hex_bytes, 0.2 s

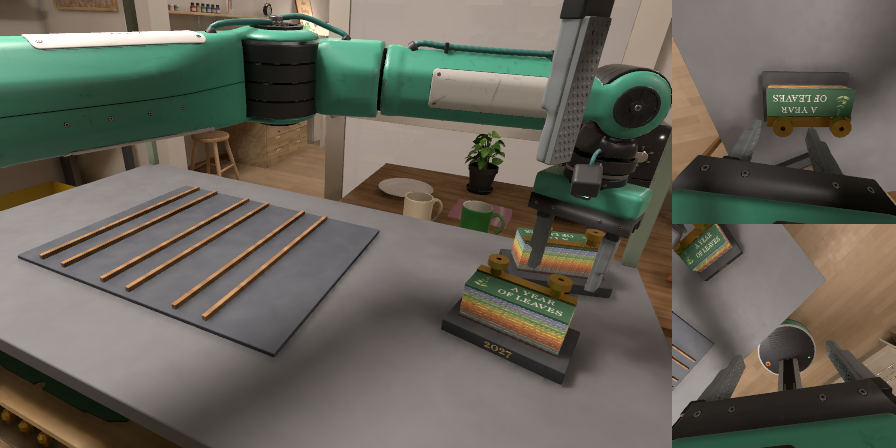R 159 53 178, 0 100 0, 51 0 -86, 110. L 302 267 448, 0 100 0, -67 0 74, 60. Base. Camera 387, 2 43 90, 100 -4 0

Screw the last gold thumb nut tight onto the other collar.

8008008008008008000007FD805666800800800739800800800
